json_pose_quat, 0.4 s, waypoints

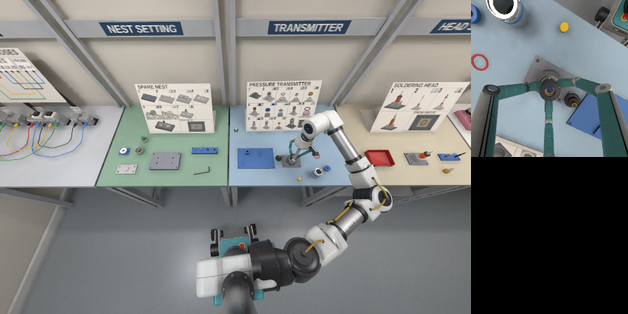R 519 -390 921, 1 0 -100, 15 99 0, 32, tips 0 -23 198, 23 8 199, -18 8 200. Base. Camera 132 -18 1774, 44 -5 -90, -11 -99 -1
{"arm": {"position": [0.519, -0.390, 0.921], "rotation": [0.003, 0.073, 0.997, -0.001], "gripper": 0.032, "thumb": [0.000, -0.023, 0.198], "index": [0.023, 0.008, 0.199], "middle": [-0.018, 0.008, 0.200]}, "base": [0.000, 0.000, 0.000]}

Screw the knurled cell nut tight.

{"arm": {"position": [0.518, -0.389, 0.922], "rotation": [0.003, -0.130, 0.991, 0.000], "gripper": 0.037, "thumb": [0.000, -0.026, 0.199], "index": [0.026, 0.010, 0.199], "middle": [-0.021, 0.010, 0.200]}}
